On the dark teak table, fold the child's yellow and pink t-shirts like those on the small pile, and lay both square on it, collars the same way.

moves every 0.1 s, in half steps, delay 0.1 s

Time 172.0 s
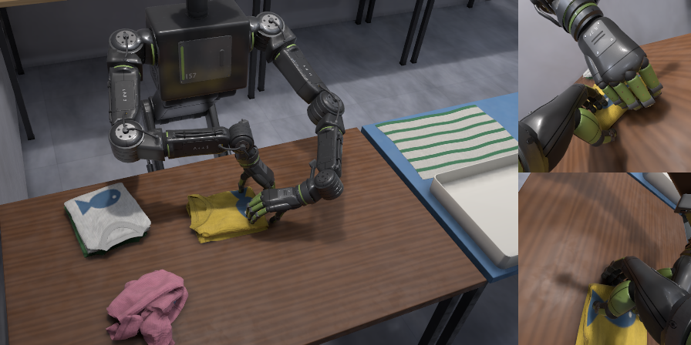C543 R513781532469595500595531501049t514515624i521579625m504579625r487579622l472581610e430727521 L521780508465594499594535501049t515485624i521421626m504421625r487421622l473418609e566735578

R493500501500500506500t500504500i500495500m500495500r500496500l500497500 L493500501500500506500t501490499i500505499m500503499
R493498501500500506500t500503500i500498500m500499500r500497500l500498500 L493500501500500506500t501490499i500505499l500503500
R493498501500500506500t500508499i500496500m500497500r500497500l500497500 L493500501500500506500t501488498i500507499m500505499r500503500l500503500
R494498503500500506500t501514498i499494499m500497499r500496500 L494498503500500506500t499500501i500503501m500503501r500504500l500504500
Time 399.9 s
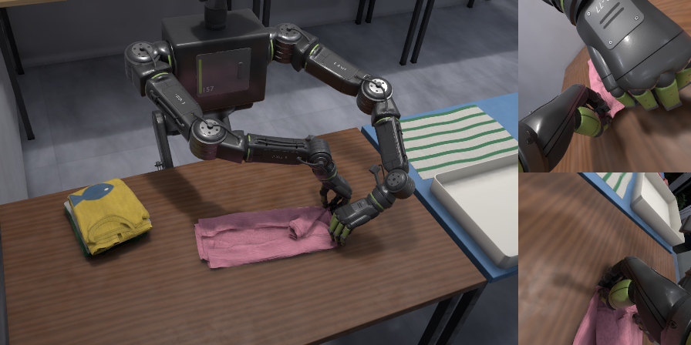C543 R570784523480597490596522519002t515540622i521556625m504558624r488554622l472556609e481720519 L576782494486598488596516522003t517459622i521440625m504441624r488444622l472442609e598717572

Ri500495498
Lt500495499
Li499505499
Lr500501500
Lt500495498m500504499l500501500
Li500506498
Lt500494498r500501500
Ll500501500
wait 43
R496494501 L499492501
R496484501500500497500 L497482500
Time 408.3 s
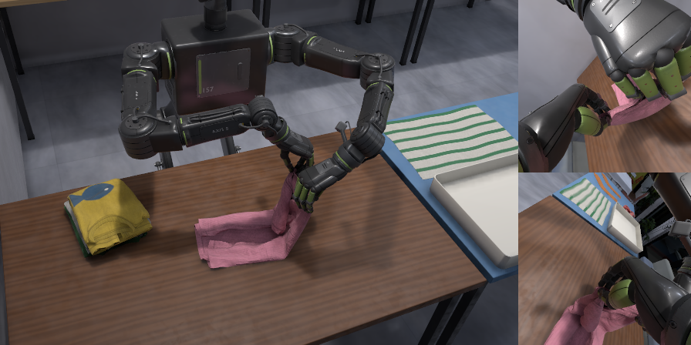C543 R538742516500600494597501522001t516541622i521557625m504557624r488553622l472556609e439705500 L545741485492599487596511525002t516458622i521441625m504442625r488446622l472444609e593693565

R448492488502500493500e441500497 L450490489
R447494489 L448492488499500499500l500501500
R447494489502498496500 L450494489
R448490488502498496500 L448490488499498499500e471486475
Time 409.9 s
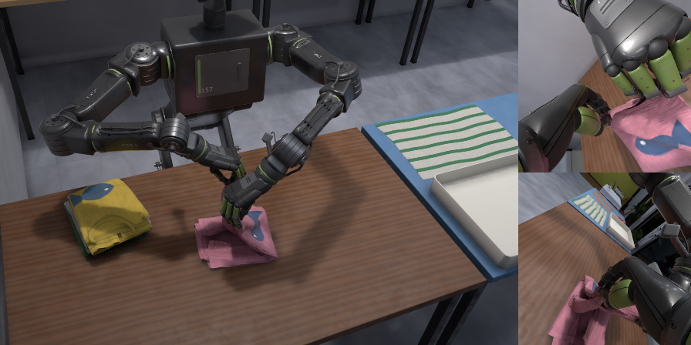C543 R495747505516599499596485525001t516541622i521557625m504557624r488553622l472556609e392714511 L502745473497599487596507527002t516458622i521441625m505442625r488446622l472445609e567691547

R461532493502500496500 L461530493499500499500e463518483
R464534493502500496500 L465532494500498497500e465524483
R468536491502498493500 L468536494e467528484
R472538493502498493500 L471538494e471530489
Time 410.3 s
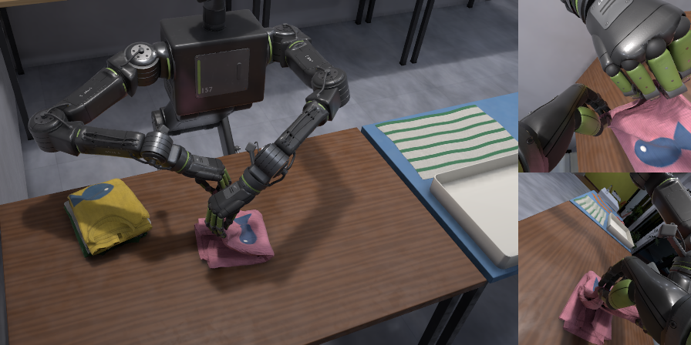C543 R486754503520598500595481524001t516541622i521557625m504557624r488553622l472556609e383717518 L493753471498599487596505528002t516458623i521441625m505442625r488446622l472445609e560694543

R473540495502500496500 L475540496499500499500e474540489
R478540496502500496500 L479538498e478544490
R483538496500500494500e492506510 L483536499499500499500e479540495
R489530499e491514511 L489530499e483532496
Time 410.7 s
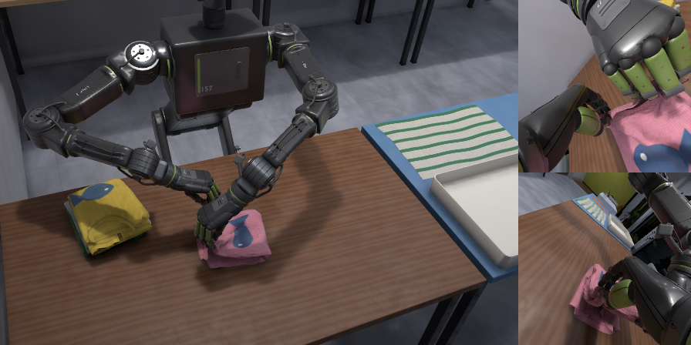C543 R480764501525597502594476525001t516541622i521557625m504557624r488553622l472556609e378719523 L487763470499599487596504529002t516458623i521441625m505442625r488446622l472445609e553704541

R493516498 L493518501e486520497
R499508501e500506503 L497506500e493512498
R501502501
R501500504500498500500
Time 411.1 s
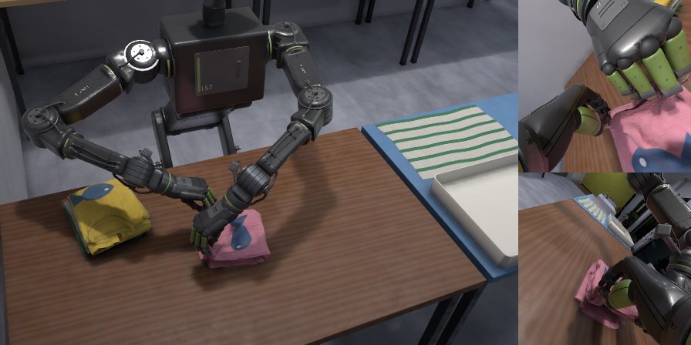C543 R478768501526597501593475525001t516541622i521557625m504557624r488553622l472556609e377721524 L486767469500599487596504529002t516458623i521441625m505442625r488446622l472445609e552708540

hold
L501498504500498500500
hold
L503498503500500500500
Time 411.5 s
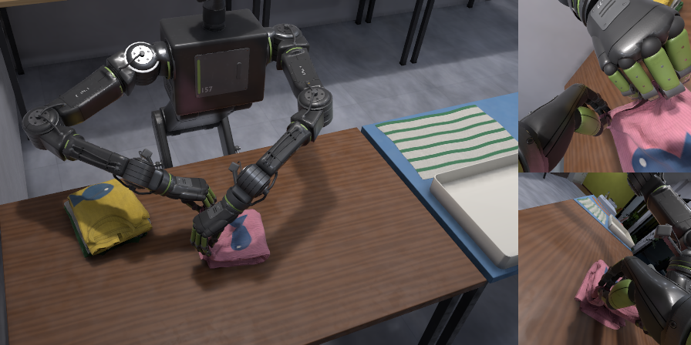C543 R478768501526597501593474526001t516541622i521557625m504557624r488553622l472556609e377721524 L485767469500599487595504530002t516458623i521441625m505442625r488446622l472445609e552707540

hold
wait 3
R503498503
R504498504 L503498503
hold
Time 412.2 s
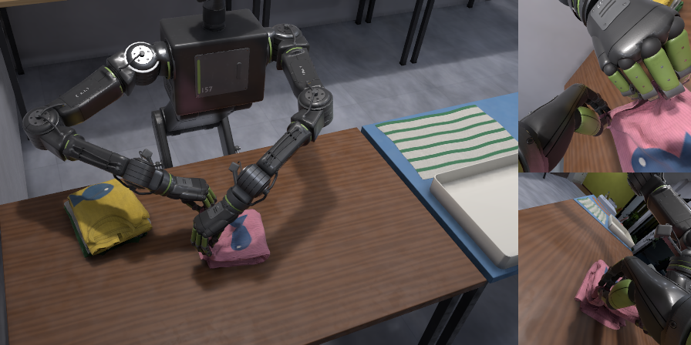C543 R479768501526597501593474526001t516541622i521557625m504557624r488553622l472556609e377721524 L486767469500599487596504529002t516458623i521441625m505442625r488446622l472445609e552707540

hold
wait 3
R501504501 L500504503501500499500
R500510503501500499500 L500510503500500497500e489512497
R497520503 L497520503502500496500e486526499
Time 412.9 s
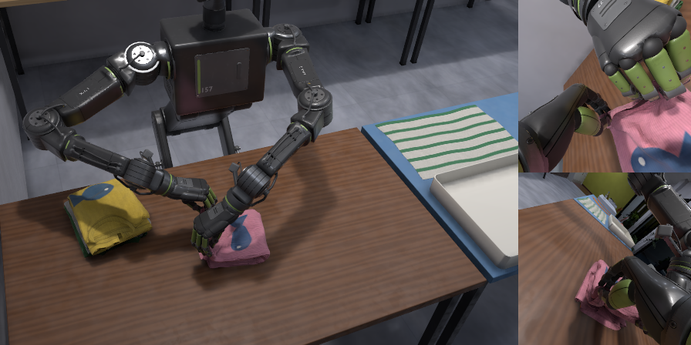C543 R479769501527596502593474526001t516541622i521557625m504557624r488553622l472556609e377721524 L486768469501599488596503529002t516458623i521441625m505442625r488446622l472445609e552708540

R496526501499500499500 L496526501503500494500e477534499
R497530503500500497500 L497530503502500493500e476534497
R499528501 L496526501502500493500e475528499
R499522501 L497522503
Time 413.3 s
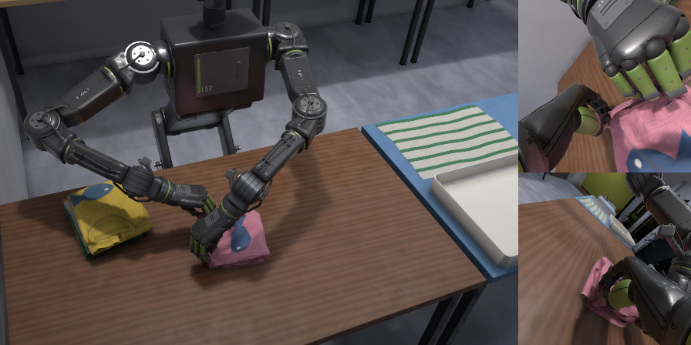C543 R478776501528596502593472526001t516541622i521557625m504557624r488553622l472556609e377724525 L485775469506599490596497529002t516458623i521441625m505442625r488446622l472445609e547715540

R499514501499500501500 L498514504501500499500
R501504504497500511500t500503499i500496499r500501500l500501500 L503506503500500503500t500497499i500504499m500502499r500499500l500498500
R505500506495500521500t500495501i500502500m500503501r500507500l500506500 L503500503498502507500t499505501i500499500m500498500r500494500l500493500
R503498503493502525500t499490502i500506500m500505501r500509500 L500496500497502508500t499510502i500496501m499495500r500491500l500494500
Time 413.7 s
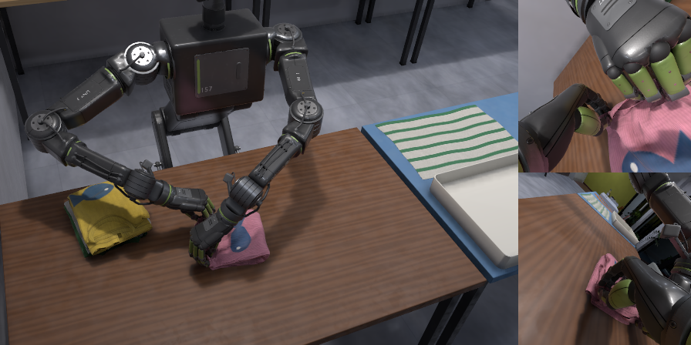C543 R478778501523597501594478526001t516541622i521557625m504557624r488554622l473556609e378724525 L485777469505599491596498529002t516459623i521441625m505442625r488446622l472444609e546717540

R500498503493502525500t499487502i500509500m500508501r500509500l499509500 L496498501497500508500t499512502i500494501m499493500r500491500l501492500
R496498501493502525500t500488502i500509501m500507501r500509500l500508500 L493498501497500508500t499514501i500493500m500492500r500491500l500492500
R496496501493500525500m500506501l500508500 L493496501497502508500t499507500m500495500r500495500l500493500
R496496501493500525500t500494500i500505500m500506500r500507500l500508500 L494496500497502508500t500507500i500494500m500494500r500493500l500492500
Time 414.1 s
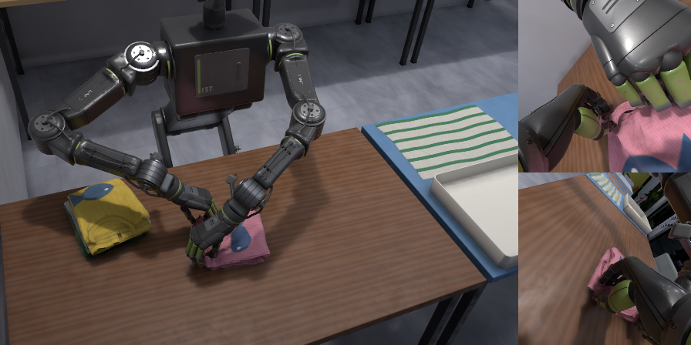C543 R476778501502600495597500526025t515527625i521567625m504566625r488566621l472567610e382721519 L483777469498599488596506528025t515474624i521434625m504433625r488434622l472433609e548719541

R497496503493502522500t500496500i500504500r500505500 L494496500497500508500i500495500r500495500l500494500
R497496503496502520500t500495500i500505500m500505500r500505500l500506500 L496496501498500507500t500505500i500495500m500495500r500494500l500494500
R499496501496500517500 L496496501498500507500
Rm500502500r500502500 Li500498500
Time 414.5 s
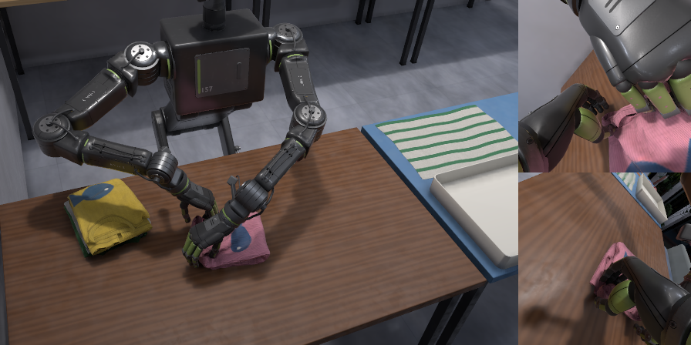C543 R475778500488599492596514524034t515522625i521571625m504572625r488572621l472574610e386720517 L482777468493599487596510527034t515478624i521429625m504429625r488428622l472426610e549721541

L500498503
hold
hold
R496498501 L497498503
R489498499 L491498502
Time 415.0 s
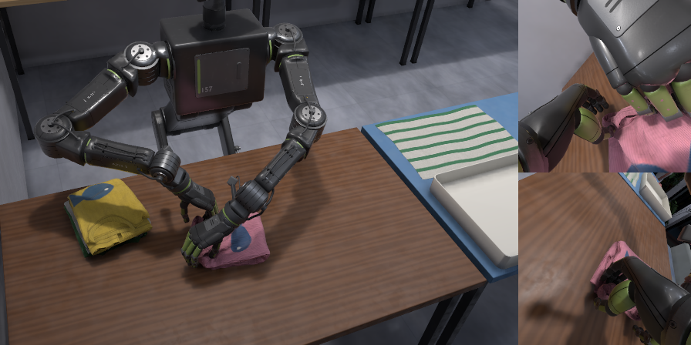C543 R474778500486599491596516524037t515521625i521572625m504573625r487573621l472576610e387720516 L481777468492599486595512528036t515479624i521428625m504427625r488427622l472425609e549722542

R482498498 L482498501
R478498496i500501500r500501500 L476498500t500501500m500499500l500499500
R472498493 L470498500
R466496490t500499500i500501500m500501500r500501500l500501500 L469496499t500501500i500499500r500499500
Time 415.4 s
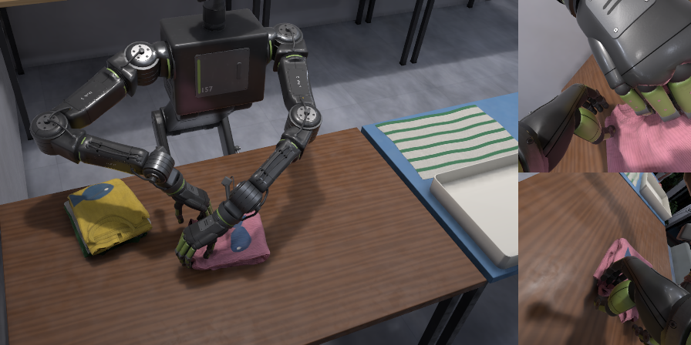C543 R469778499486599491596516525037t515521625i521573625m504573625r487574621l472576610e383719518 L476777468492599487595512528037t515479624i521428625m504427625r488427622l472424610e544722541

R466496493 L469496499
R472496496t500498500i500501500m500502500r500501500l500501500 L475492499t500501500i500498500m500499500r500498500l500499500
R485486498 L486484502
R497476503t500498500i500502500r500502500l500501500 L500474506t500502500i500498500m500498500l500498500
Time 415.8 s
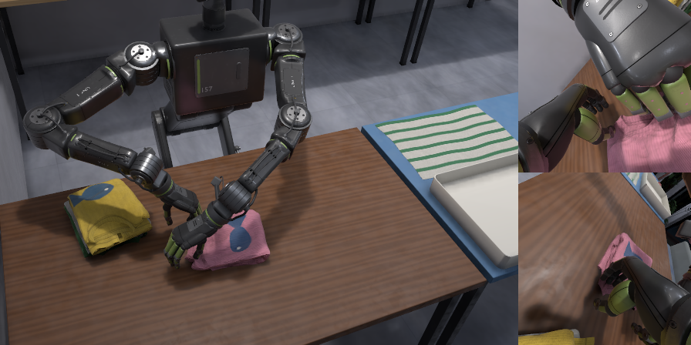C543 R463777497486599491596516524040t515519625i521574625m504575625r487575621l473577610e379717522 L470776467492599487595512528039t515480624i521426625m504426625r488425622l472424610e538721540

R504466504499500501500i500501500m500501500e502484496 L508466506
R505460506i500501500l500502500 L511460506r500499500
R507464505 L510464508
R508470506t500499500i500501500m500501500r500501500 L512468508t500501500i500499500m500499500r500499500l500499500
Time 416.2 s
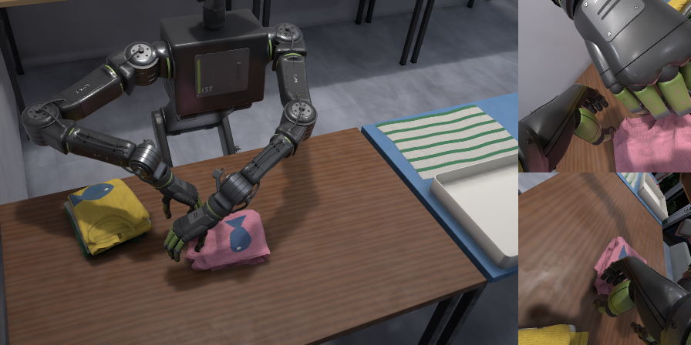C543 R464770497485598491596516524042t515518625i521575625m504575625r487576621l473578610e379715521 L472769468492599486595512528042t515482624i521425625m504424625r488424622l472422610e542718540

R512472508 L517472509
R515472508t500499500i500501500m500501500r500501500l500501500 L521472511t500501500r500499500
R519474509 L525474512l501499500
R522478510t500499500i500501500m500501500r500501500 L528478513t500501500i500499500m500499500r500499500
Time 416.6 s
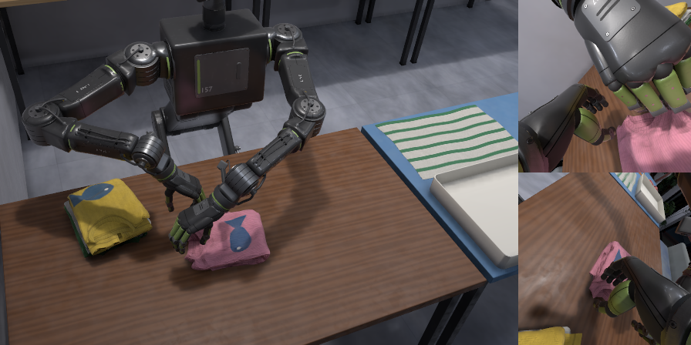C543 R466764498485598491596516524044t515518625i521576625m504576625r487577621l473579610e380714520 L475763469492599486595512528043t515482624i521424625m504424625r488423622l472422610e547715540

R521482511 L528480513e527486503
R521482511 L528482513e528486504
R517486509 L524486511e521490502
R511492506 L517492509
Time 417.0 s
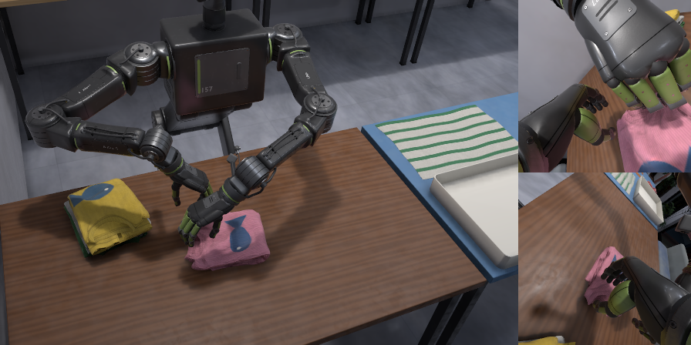C543 R471761500485598491596517524045t515517625i521577625m504577625r487578621l473579610e384713517 L482760472492599486595512528045t515483624i521423625m504423625r488423622l473421610e556712542

R507494505 L508494506
L503498503
hold
hold
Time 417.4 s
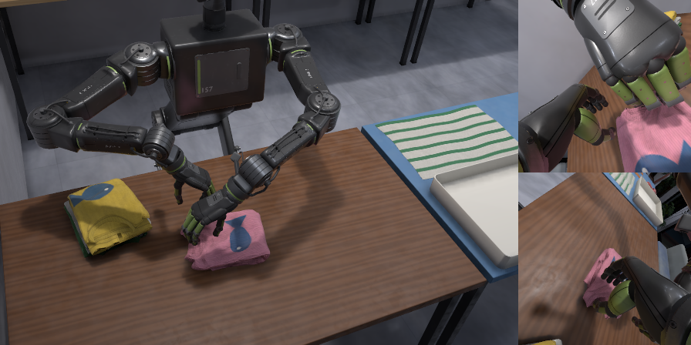C543 R472760501485598491596517524045t515517625i521577625m504577625r487578621l473579610e384713516 L483759472492599486595512528045t515483624i521423625m504423625r487423622l473421610e557712542

R513500502501502501500 L511500503500504500500t500501500r500499500l500499500
R527502503500506503500t500499500i500501500m500501500r500501500l500501500 L524502505500506503500
R545506502501508504500 L541504506498510507500
R561508504503510506500 L553508508498514507500i500499500m500499500
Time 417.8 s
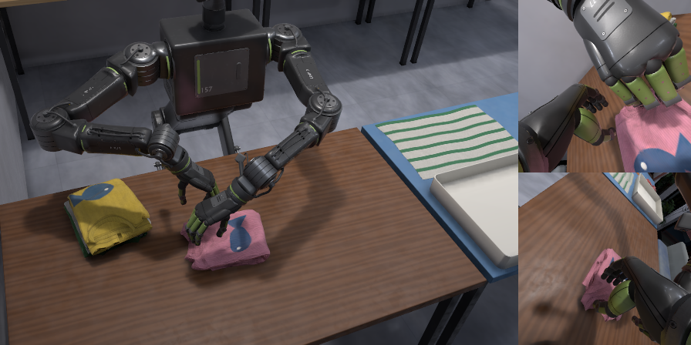C543 R477761501483598492596518521046t514516625i521577625m504578625r487578621l473580610e390714513 L487760473489598486596514523046t514484624i521423625m504423625r487422622l473420610e560714543

R569510505501512507500e567504463 L562510508498516507500
R575510505501514507500t501499500i500501500r500501500l500501500e575500464 L566510510498516507500t501501500r500499500l500499500
R578510505501516507500 L566510510497516508500
R578510505501516507500m500501500 L569510510498518510500i500499500m500499500
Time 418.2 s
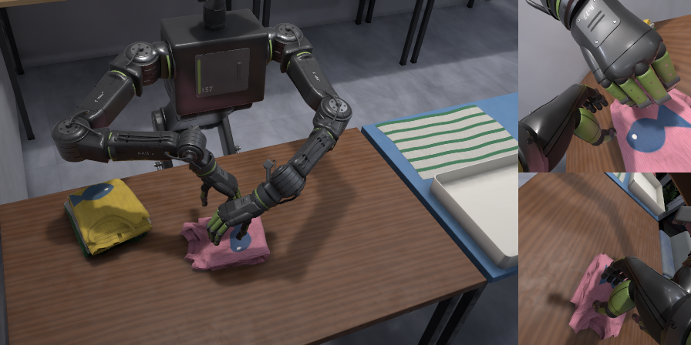C543 R493764501477597495597523511047t515516625i521578625m504578625r487579621l473581610e406715505 L501763474482597486597520511047t515484624i521422625m504422625r487421622l473419610e567720547

R578510505501514507500t500499500 L569510510500518508500t500501500
R575510505501514507500i500501500l500501500 L566510510498516507500r500499500l500499500
R569510505501514507500 L560510510498516507500
R564510504501512504500 L556508508498514507500t500501500
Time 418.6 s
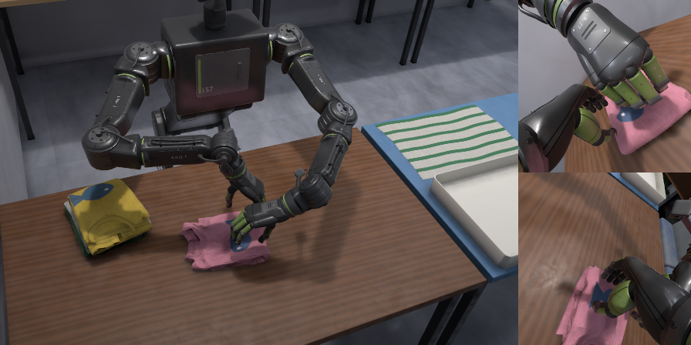C543 R509766502471596500596529501049t515515625i521579625m504579625r487579621l473582610e424716501 L515765476474596488596526498048t515485624i521421625m504421625r487421622l473418610e570723549

R548506502500508503500 L541506506498510504500e499498499
R532504503500506503500 L528504504500508503500e496492498
R515500502 L514500503
hold
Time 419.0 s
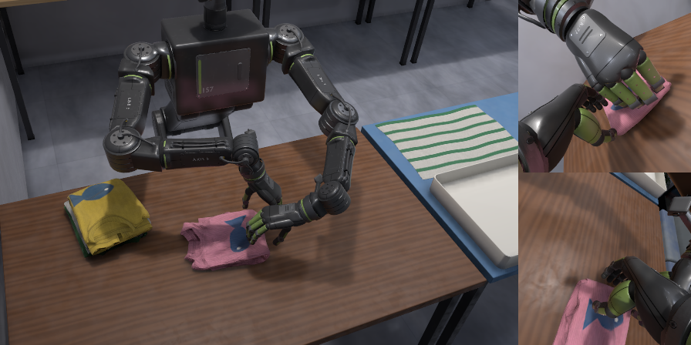C543 R517768503469595501595531496049t515515625i521579625m504579625r487579621l473582610e432716501 L522767477470595489595529492049t515485624i521421625m504421625r487420622l473418610e570723549

hold
hold
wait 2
R499498501 L499498501
hold
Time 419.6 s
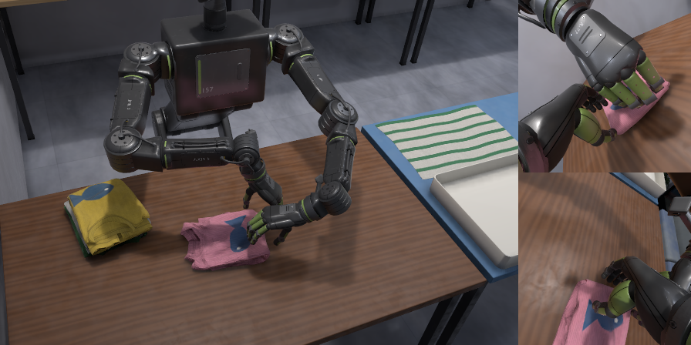C543 R517768502469595501595531496049t515515625i521579625m504579625r487579621l473582610e433716501 L522767477470595489595529492049t515485624i521421625m504421625r487420622l473418610e570723549

R499498501 L499498501
hold
hold
R500514503 L498512504
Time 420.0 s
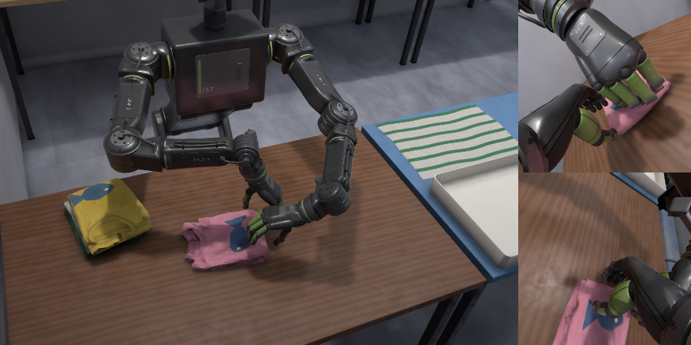C543 R517768502469595501595531496049t515515625i521579625m504579625r487579621l473582610e433716501 L522767476471595489595529492049t515485624i521421625m504421625r487420622l473418610e570723549

R501528504e499508501 L500526506499500499500
R503534503500500497500 L500534506
R503532503 L500532506
R501534504 L500532506500500497500
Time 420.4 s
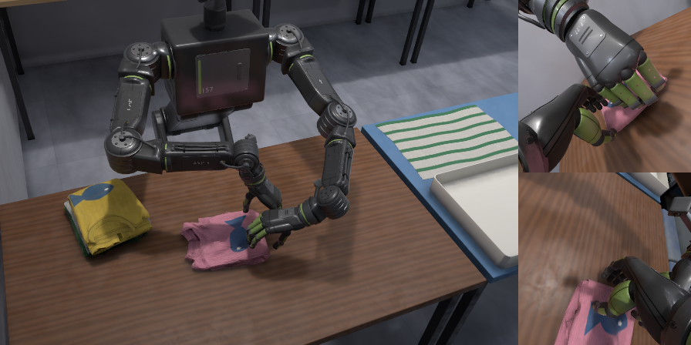C543 R517774503470595501595530496049t515515625i521579625m504579625r487579621l473582610e432719501 L522773477471595489596528492049t515485624i521421625m504421625r487420622l473418610e569726550

R503530503 L498530504
R503522503499500499500 L498524504
R500514503 L500514503
R500510503 L500508503
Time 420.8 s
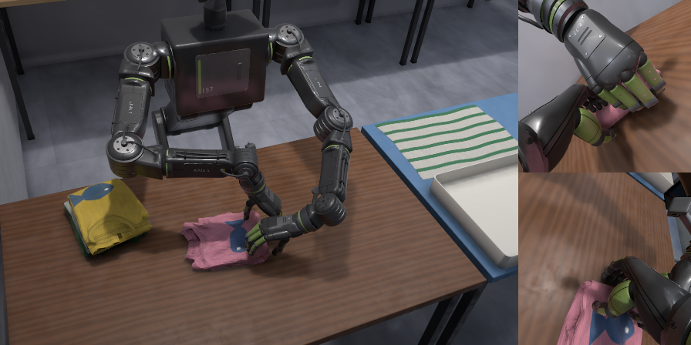C543 R518780503470596501595530496049t515515625i521579625m504579625r487579621l473582610e433722502 L522779477472595489596527492049t515485624i521421625m504421625r487420622l473418610e567728550

R499508501 L500506503
hold
L500500503
hold
